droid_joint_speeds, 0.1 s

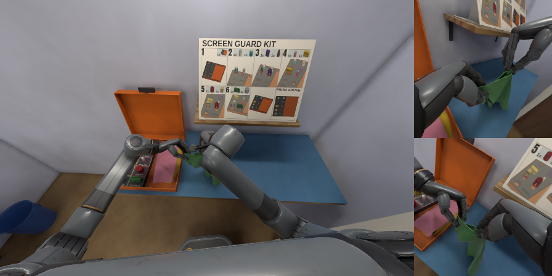R joints 9 15 -41 130 -1 -91 50, 458 -17 239, -1 23 -97, 100 5 0, 0, tips 16 37 125, 24 51 125, 6 50 125, -13 47 121. L joints 10 30 -17 88 -90 65 167, 476 54 178, -42 -66 -63, -84 54 -1, 0, tips 17 -38 123, 24 -54 124, 6 -54 124, -13 -49 121. Torso joints 767. Base. Head -5 50. Camera 127 -7 718, 64 -6 -77, -9 -100 0

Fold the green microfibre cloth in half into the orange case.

[0.11, -0.09, 0.00, 0.00, 0.10, -0.02, -0.03, 1.00, 0.000, 0.000, 0.000, 0.000, 0.000, 0.000, 0.000, 0.000, 0.000, 0.000, 0.000, 0.000, 0.06, 0.21, 0.09, 0.18, 0.02, 0.18, 0.04, 1.00, 0.000, 0.000, 0.000, 0.000, 0.000, 0.000, 0.000, 0.000, 0.000, 0.000, 0.000, 0.000, 0.000, 0.000, 0.000, 0.00, 0.00, 0.00]
